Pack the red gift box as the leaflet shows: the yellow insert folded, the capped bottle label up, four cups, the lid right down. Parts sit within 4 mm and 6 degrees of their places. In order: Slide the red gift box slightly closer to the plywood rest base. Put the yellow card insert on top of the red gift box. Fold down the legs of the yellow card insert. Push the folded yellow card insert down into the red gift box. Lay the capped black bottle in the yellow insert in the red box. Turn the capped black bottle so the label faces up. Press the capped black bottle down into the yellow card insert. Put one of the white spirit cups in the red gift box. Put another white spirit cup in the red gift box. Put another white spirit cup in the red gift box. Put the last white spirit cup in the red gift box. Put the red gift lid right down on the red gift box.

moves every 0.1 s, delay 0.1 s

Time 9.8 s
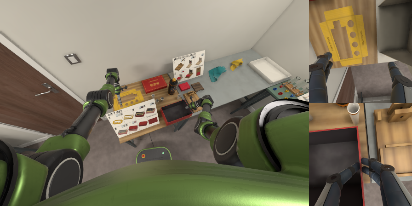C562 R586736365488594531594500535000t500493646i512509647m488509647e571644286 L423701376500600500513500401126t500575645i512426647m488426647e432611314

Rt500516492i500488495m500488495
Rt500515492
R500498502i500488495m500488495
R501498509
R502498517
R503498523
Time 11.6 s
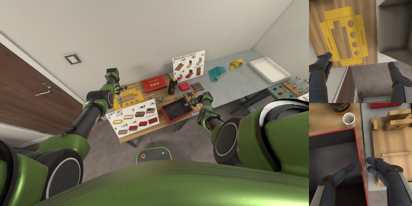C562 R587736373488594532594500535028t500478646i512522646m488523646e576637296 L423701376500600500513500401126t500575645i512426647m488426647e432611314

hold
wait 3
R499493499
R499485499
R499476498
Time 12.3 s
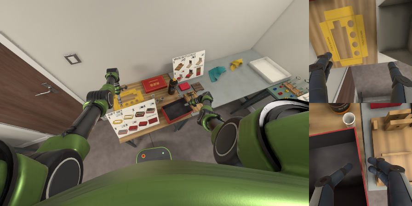C562 R587736373488594532594500535035t500473646i512525646m488525647e576637296 L423701376500600500513500401126t500575645i512426647m488426647e432611314

R499469498
R499465498
R499466498
R499476498
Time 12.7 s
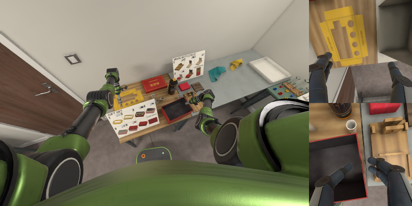C562 R587727373488594532594500535035t500473646i512525646m488525647e573641291 L423701376500600500513500401126t500575645i512426647m488426647e432611314

hold
R499495499
hold
hold
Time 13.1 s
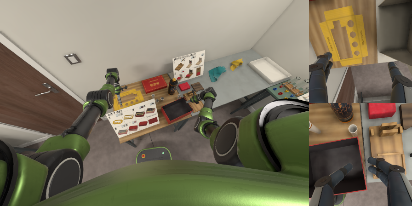C562 R587721373488594531594500535035t500473646i512525646m488525647e571643288 L423701376500600500513500401126t500575645i512426647m488426647e432611314

hold
B502500497
B507501486
B514502472
B521503457
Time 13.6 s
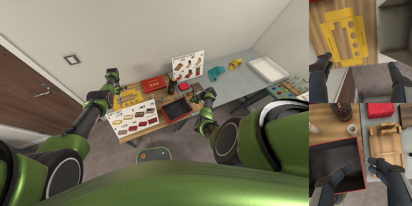C562 R587721374488594532594500535035t500473646i512525646m488525647e572643289 L423701377500600500513500401126t500575645i512426647m488426647e432611316

B527503445
B533503436
B536503430
R501499499 B537503426
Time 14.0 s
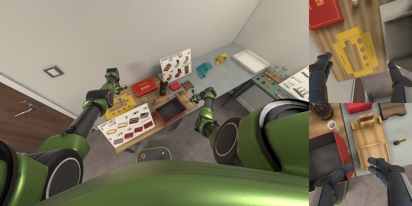C562 R587721374488594532594500535035t500473646i512525646m488525647e572643289 L423701377500600500513500401126t500575645i512426647m488426647e432611316

B536503425
B535503429
B532503437
B527503447
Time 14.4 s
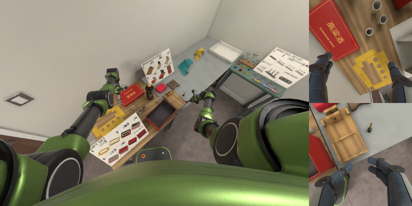C562 R587721373488594531594500535035t500473646i512525646m488525647e572643287 L423701376500600500513500401126t500575645i512426647m488426647e432612314

B520502458
B513501472
B506501487
hold
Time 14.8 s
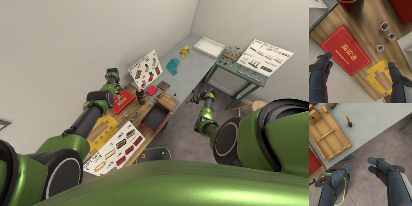C562 R587721372488594531594501535035t500473646i512525646m488525647e571643286 L423701376500600499513499401126t500575645i512426647m488426647e432612312

hold
hold
hold
hold
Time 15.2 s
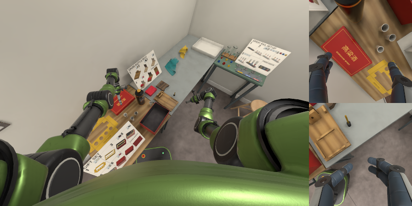C562 R587721373488594532594500535035t500473646i512525646m488525647e571643288 L423701376500600500513500401126t500575645i512426647m488426647e432612315

hold
hold
hold
hold
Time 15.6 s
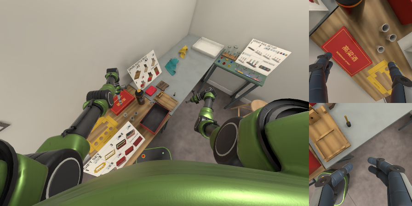C562 R587721373488594531594500535035t500473646i512525646m488525647e571643288 L423701376500600500513500401126t500575645i512426647m488426647e432611314

R499500498 L500500496e500498503
R499507499e501507503 L500506497e500504503
R499516500e501515503 L500515498e499511504
R500524500e501522503 L500523498e499516505
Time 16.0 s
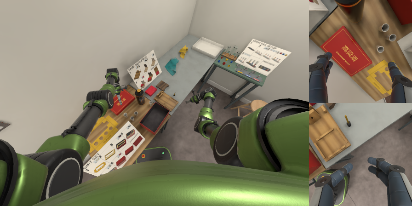C562 R587721373488594532594500535035t500473646i512525646m488525647e572643289 L423701376500600500513500401126t500575645i512426647m488426647e432611315

R500525500e501526502 L499525498e499523503
R500520499e500522502 L499520497e500522501
Re500514501 L499511497e500514500
R499504498
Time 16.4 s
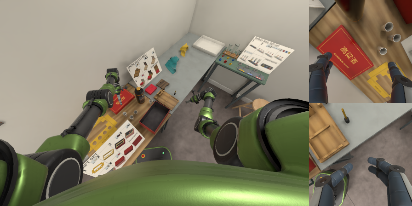C562 R587721373488594531594500535035t500473646i512525646m488525647e572643288 L423701376500600500513500401126t500575645i512426647m488426647e432611314

hold
hold
hold
hold
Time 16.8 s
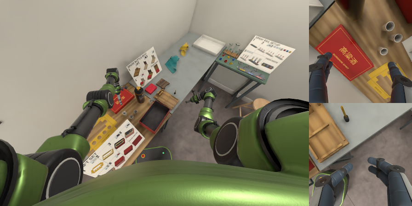C562 R587721373488594532594500535035t500473646i512525646m488525647e571643288 L423701376500600500513500401126t500575645i512426647m488426647e432611315

hold
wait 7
L499500495t500499500i500501500m500501500
L490508486499497500500t500491500i500509500m500509500
L480518475498493500500t500488500i500512500m500512500
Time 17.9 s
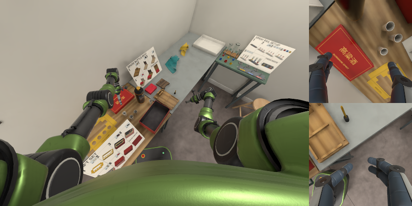C562 R586721373488594532594500535035t500473646i512525646m488525647e571643288 L423701376500600500513500401126t500574646i512427647m488427647e432612314

L469527464497489500500t500489500i500511500m500511500
L463532456497487500500t500489500i500511500m500511500
L460534451497486500500t500489500i500511500m500511500
L460534449498485500500t500489500i500511500m500511500
